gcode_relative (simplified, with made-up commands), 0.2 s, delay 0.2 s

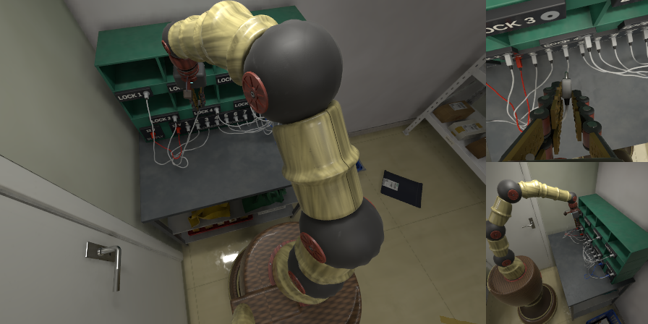R 654 183 1115, 21 -4 -98, -18 -98 0, 12. Base. Camera 41 177 1697, 48 -13 -87, -26 -97 0

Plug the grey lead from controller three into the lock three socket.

G91 G1 X15.4 Y-0.4 Z1.4 A-0.1 B-0.5 C0.9 S0.1
